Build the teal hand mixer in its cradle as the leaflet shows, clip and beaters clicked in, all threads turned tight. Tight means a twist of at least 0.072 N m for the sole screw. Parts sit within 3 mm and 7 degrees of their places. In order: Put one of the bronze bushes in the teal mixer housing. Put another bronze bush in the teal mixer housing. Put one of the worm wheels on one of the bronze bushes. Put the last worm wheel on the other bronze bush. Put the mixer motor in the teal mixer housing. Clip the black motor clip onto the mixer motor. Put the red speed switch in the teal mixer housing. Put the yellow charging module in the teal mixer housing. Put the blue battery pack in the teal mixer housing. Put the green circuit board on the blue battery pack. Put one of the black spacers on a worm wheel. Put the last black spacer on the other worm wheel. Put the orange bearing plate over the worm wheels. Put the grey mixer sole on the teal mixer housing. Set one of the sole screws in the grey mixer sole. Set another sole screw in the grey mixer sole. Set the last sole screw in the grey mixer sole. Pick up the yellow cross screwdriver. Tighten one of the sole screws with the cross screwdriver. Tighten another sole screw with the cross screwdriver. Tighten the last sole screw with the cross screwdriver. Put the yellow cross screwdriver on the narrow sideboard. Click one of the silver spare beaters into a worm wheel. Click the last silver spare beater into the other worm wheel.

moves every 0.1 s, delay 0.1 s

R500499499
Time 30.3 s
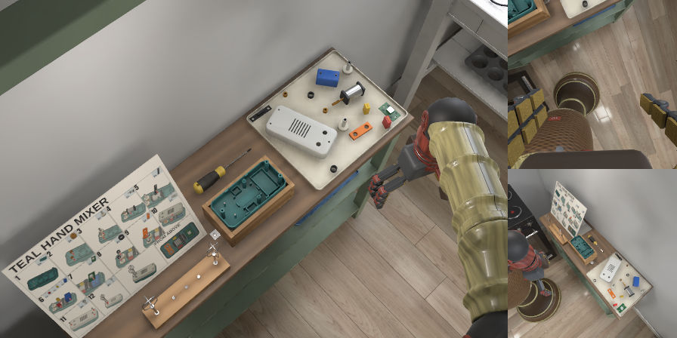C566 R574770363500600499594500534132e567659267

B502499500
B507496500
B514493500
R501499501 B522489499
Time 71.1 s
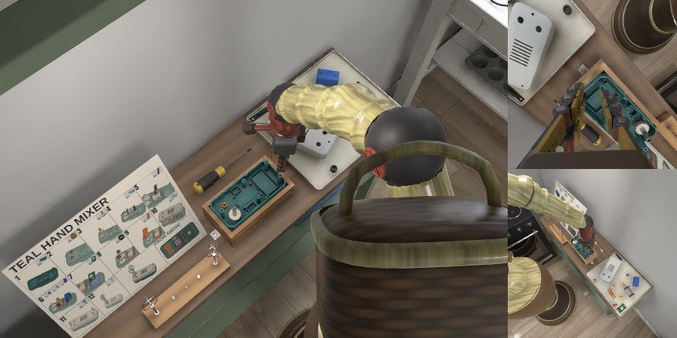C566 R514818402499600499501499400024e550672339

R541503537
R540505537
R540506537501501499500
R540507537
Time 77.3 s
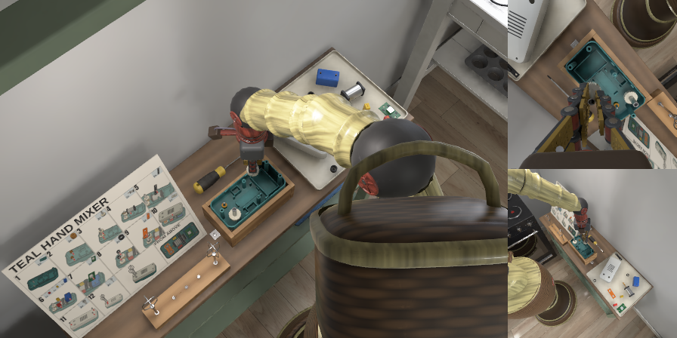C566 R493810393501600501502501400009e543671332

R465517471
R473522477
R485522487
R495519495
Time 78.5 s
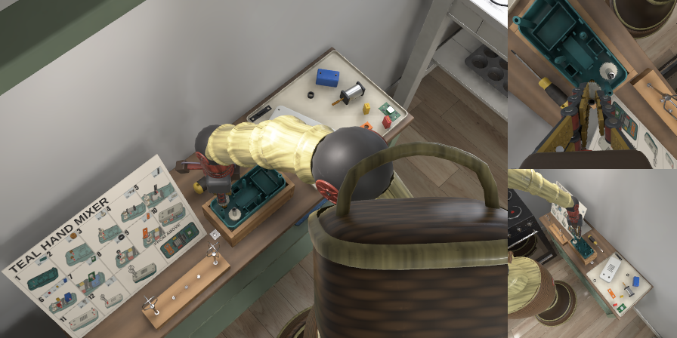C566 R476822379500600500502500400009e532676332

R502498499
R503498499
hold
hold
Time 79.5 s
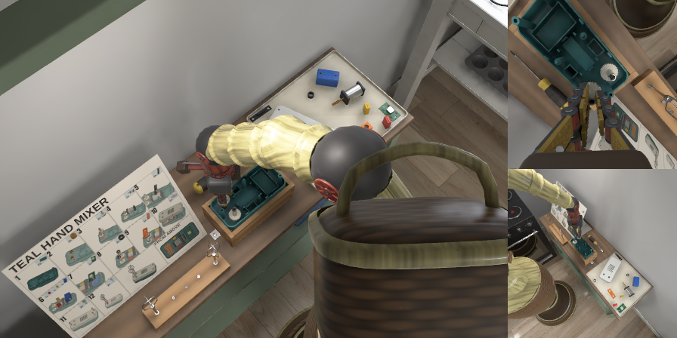C566 R477824380500600500502500400009e531677333

R502504499
R502503499
R502504499
R501504500
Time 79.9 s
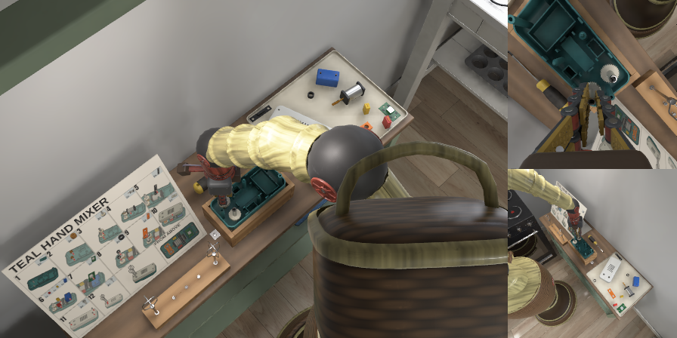C566 R477826380500600500502500400009e530678334

R501504500
R501504500
R501504499
R501503499
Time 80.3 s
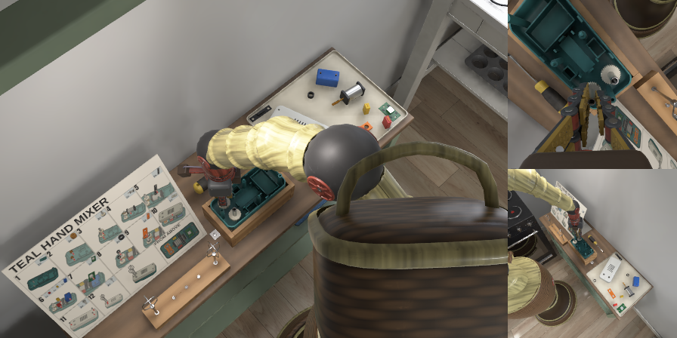C566 R477829380500600500502500400009e529679335

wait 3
R501498499500500500510
R501498499500500500508
hold
hold
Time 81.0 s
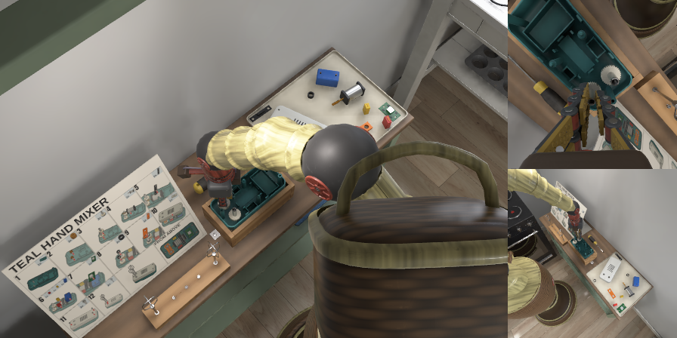C566 R477829380500600500502500400009e529679335

hold
hold
R502495500
R502487499
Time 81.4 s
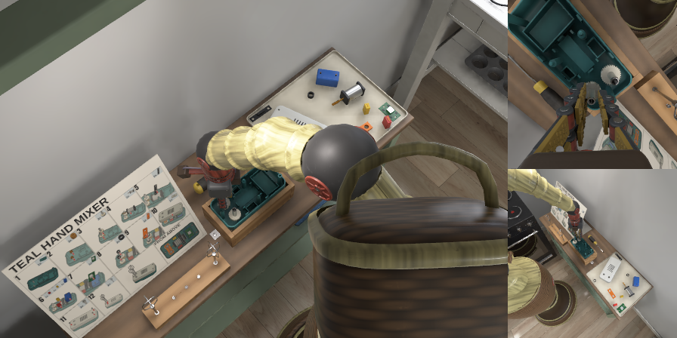C566 R476829379500600500502500400017e529679335

R502481499
R502481499
R501486499
R501492500
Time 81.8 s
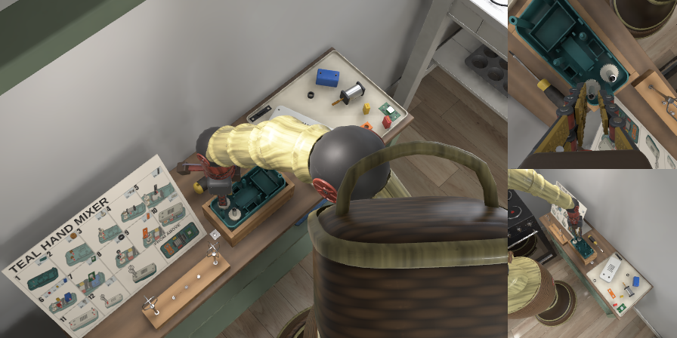C566 R477824379500600501502501400017e531677333

hold
hold
hold
R504492501500499500540
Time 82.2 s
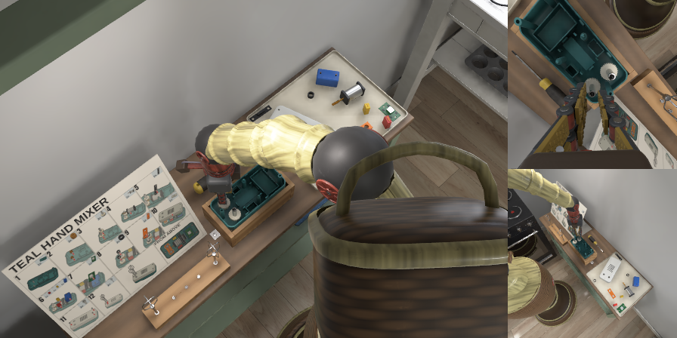C566 R477822380500600500502500400017e532676333

R509486506500497500540
R519483517500493500540
R529486527500489500540
R536490535500485500540
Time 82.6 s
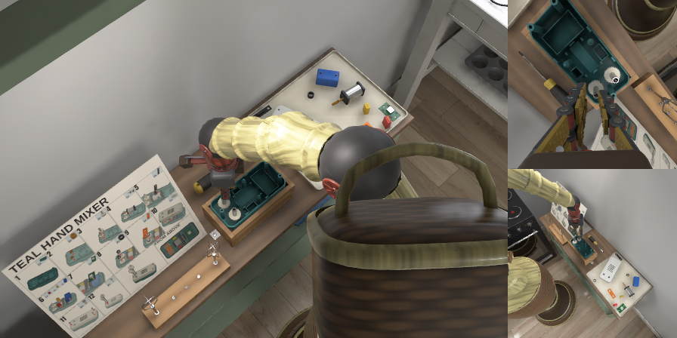C566 R479819382500600500505500400017e535674332

R540493538500481500540
R541495539501478499540
R541496539501476499540
R541497539501474499534
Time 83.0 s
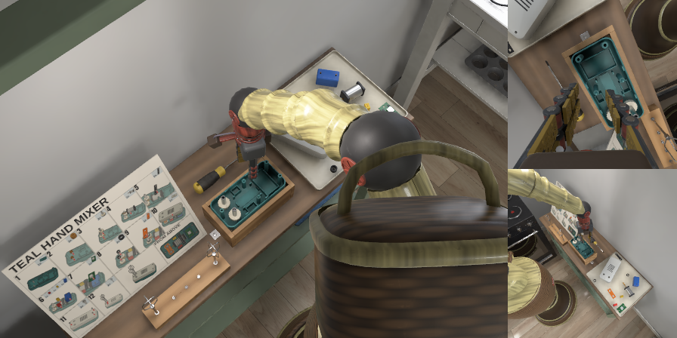C566 R493816396499600499528500404040e542674338

R541498539501473499500
R541500539501472499500
R541501539501471499500
R541502539501470499500
